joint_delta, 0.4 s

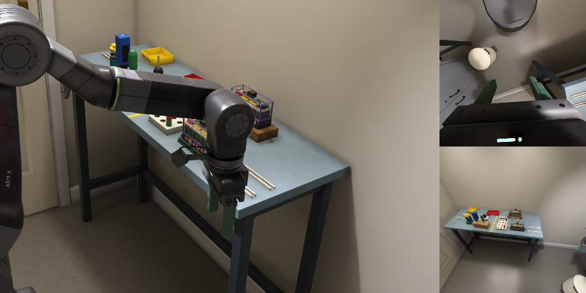R joints 5 22 82 0 76 5, 502 -104 203, 0 0 -100, 16 99 0, 72. Torso joints 414. Base. Camera 59 -825 849, 44 74 -50, 88 -48 7

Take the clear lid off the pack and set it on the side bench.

R459551491501460791500
